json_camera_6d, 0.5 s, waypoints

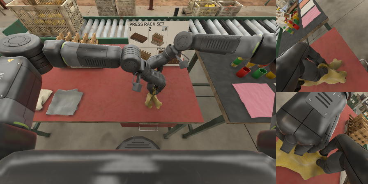R 78 -81 570, 0 52 85, -100 2 -1, 0, tips 16 38 124, 21 51 126, 8 52 125, -13 47 122, -28 49 110. L 80 1 518, 0 53 85, -100 2 -2, 0, tips 15 -36 125, 21 -51 126, 5 -50 126, -13 -48 122, -28 -49 109. Base. Head 0 57. Camera 1418, 0 -53 -85
{"right": {"position": [0.078, -0.081, 0.570], "rotation": [0.021, 0.851, -0.525, -1.000, 0.017, -0.012], "gripper": 0.000, "thumb": [0.016, 0.038, 0.124], "index": [0.021, 0.051, 0.126], "middle": [0.008, 0.052, 0.125], "ring": [-0.013, 0.047, 0.122], "little": [-0.028, 0.049, 0.110]}, "left": {"position": [0.080, 0.001, 0.518], "rotation": [0.025, 0.847, -0.531, -1.000, 0.020, -0.015], "gripper": 0.000, "thumb": [0.015, -0.036, 0.125], "index": [0.021, -0.051, 0.126], "middle": [0.005, -0.050, 0.126], "ring": [-0.013, -0.048, 0.122], "little": [-0.028, -0.049, 0.109]}, "base": [0.000, 0.000, 0.000], "head": [0.001, 1.002]}

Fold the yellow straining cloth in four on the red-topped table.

{"right": {"position": [0.081, -0.081, 0.569], "rotation": [0.021, 0.850, -0.526, -1.000, 0.019, -0.010], "gripper": 0.000, "thumb": [0.022, 0.080, 0.098], "index": [0.018, 0.025, 0.112], "middle": [0.005, 0.040, 0.118], "ring": [-0.013, 0.047, 0.122], "little": [-0.028, 0.049, 0.110]}, "left": {"position": [0.082, 0.002, 0.518], "rotation": [0.025, 0.848, -0.530, -1.000, 0.022, -0.012], "gripper": 0.000, "thumb": [0.022, -0.082, 0.097], "index": [0.018, -0.025, 0.112], "middle": [0.005, -0.035, 0.118], "ring": [-0.012, -0.047, 0.122], "little": [-0.028, -0.049, 0.109]}, "base": [0.000, 0.000, 0.000], "head": [0.004, 1.001]}
